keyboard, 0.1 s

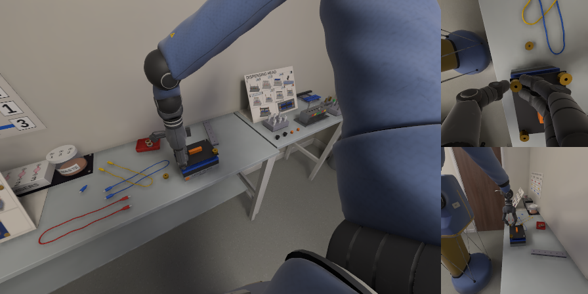R -153 473 446, 0 100 0, -29 0 96, 17, tips 0 -20 177, 15 19 178, -15 20 178. Base. Camera 593, 0 66 75, 100 0 0

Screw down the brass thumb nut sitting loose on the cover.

> e1 x8 index 0 -2 0 middle 0 1 0
